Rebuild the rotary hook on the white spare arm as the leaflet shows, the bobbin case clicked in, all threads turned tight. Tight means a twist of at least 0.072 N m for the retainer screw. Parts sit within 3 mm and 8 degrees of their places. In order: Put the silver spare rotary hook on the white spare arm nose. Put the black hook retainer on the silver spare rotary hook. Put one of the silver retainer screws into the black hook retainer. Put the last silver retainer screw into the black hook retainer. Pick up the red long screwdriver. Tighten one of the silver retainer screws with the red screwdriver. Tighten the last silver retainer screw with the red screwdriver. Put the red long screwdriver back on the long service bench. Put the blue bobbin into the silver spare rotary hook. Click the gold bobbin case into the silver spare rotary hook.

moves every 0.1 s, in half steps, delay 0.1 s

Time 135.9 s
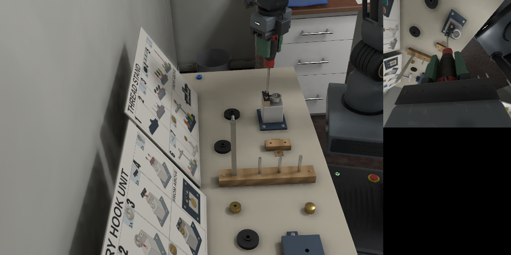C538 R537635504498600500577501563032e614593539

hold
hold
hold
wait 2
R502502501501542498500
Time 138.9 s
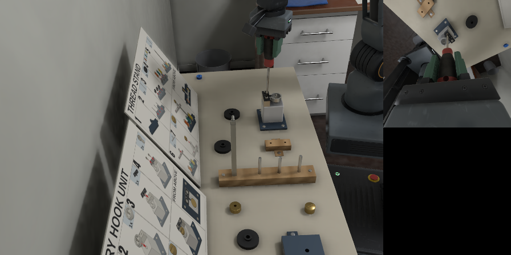C538 R537635504499600498417500556032e614593540

R501486502502514499500
R501488502502460501500
R500496500502416501500
R500498500502398501500
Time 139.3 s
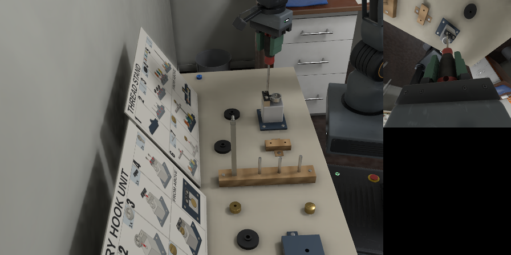C538 R537634504500600499426500567032e614594539

R500498500499396502500
R500500500499396502500
R499500502499396502500
R500500500502396501500
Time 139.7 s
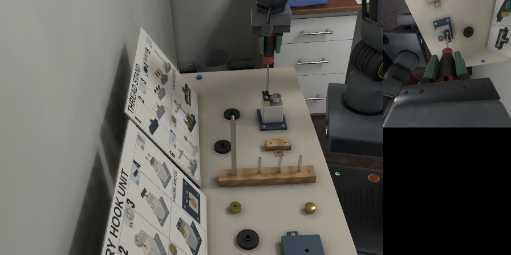C538 R537633504500600499400500494032e614594539

R500500500502396501500
R500498500502396501500
R499498502499396502500
R500500500499396502500
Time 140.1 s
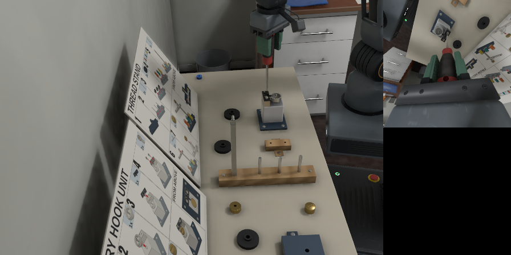C538 R537633504501600500434501425032e613594539

R502500501502394501500
R500500500502396501500
R500500500499394502500
R500498500499396502500
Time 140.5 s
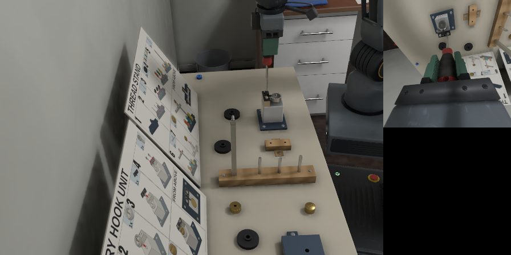C538 R537634504501600501508501400032e613594539

R500498500501396502500
R500500500502396501500
R500500500502396501500
R499500502501396502500
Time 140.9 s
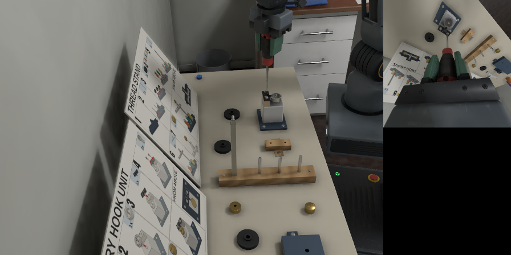C538 R537633504500600501577500436032e613594539

R500500500499394502500
R500498500500396500500
R500498500502394501500
R500500500501394502500
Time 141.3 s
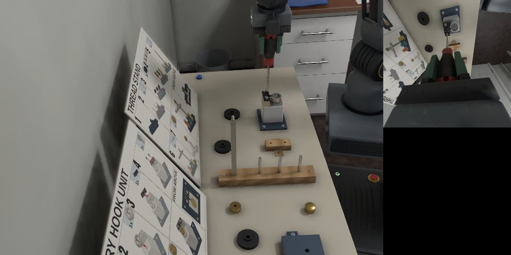C538 R537633504500600501600500510032e614594539

R500502500499402502500
R500508500500440500500
R500514500500480500500
R500510500
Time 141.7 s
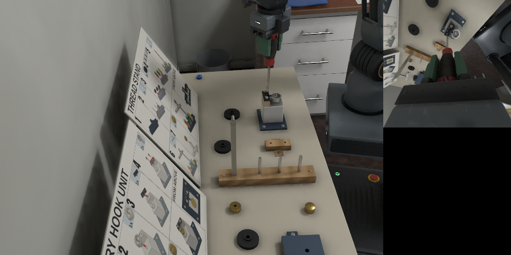C538 R537634504499600500573500568032e614594539

R501504502
hold
hold
R500502500501544498500
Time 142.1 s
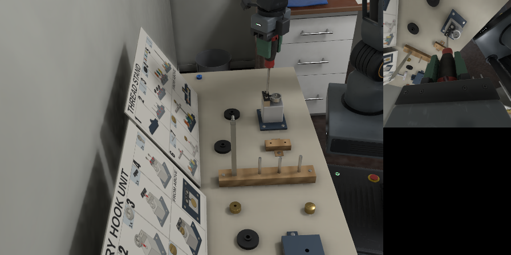C538 R537635504499600500572501569032e614593539

R500502500501588498500
R500502500501604498500
R499502502501606498500
R499502502501606498500
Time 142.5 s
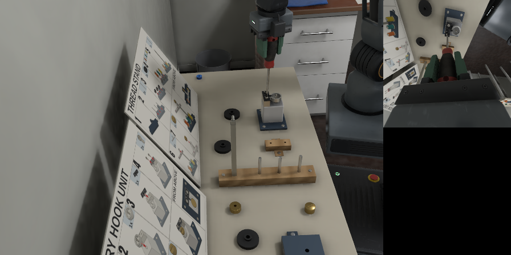C538 R537635504499600500597501525032e614594539

R499502502501606498500
R499502502501608498500
R499502502501606498500
R499502502501608498500
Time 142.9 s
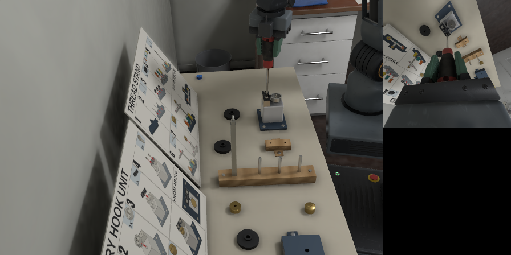C538 R537635504500600500586500448032e614594539

R499502502501606498500
R499502502501606498500
R499502502501606498500
R499502502502606499500
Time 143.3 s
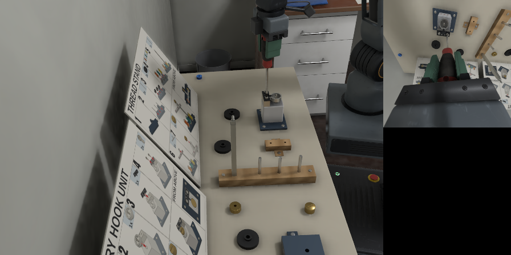C538 R537635504501600500522499402032e614594539

R499502502502604499500
R499502502502606499500
R499502502501604498500
R499502502502604499500
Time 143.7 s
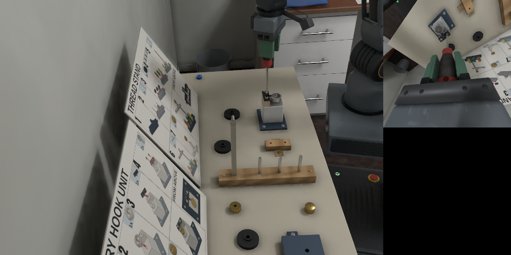C538 R537635504501600499445500416032e614594539

R499502502502604499500
R499502502502606499500
R499502502501606498500
R501502502501604498500
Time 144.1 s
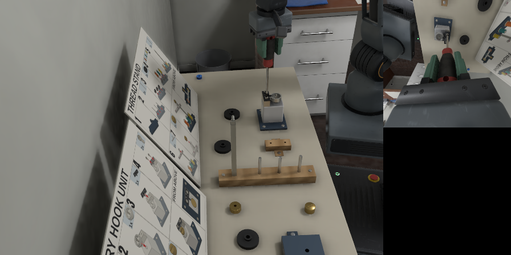C538 R537635503500600498402500481032e614594539

R501502502502606499500
R499502502502606499500
R499502502501598496500
R499494504501562498500
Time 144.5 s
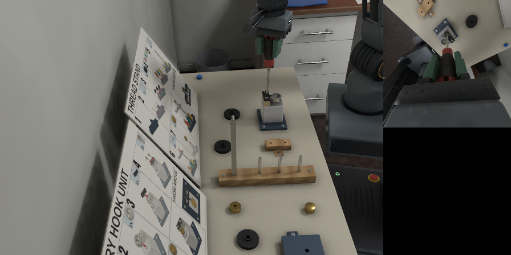C538 R537635503499600498418500557032e614593540

R501486502502514499500
R501486502502458501500
R500496500502416501500
R500500500502398501500
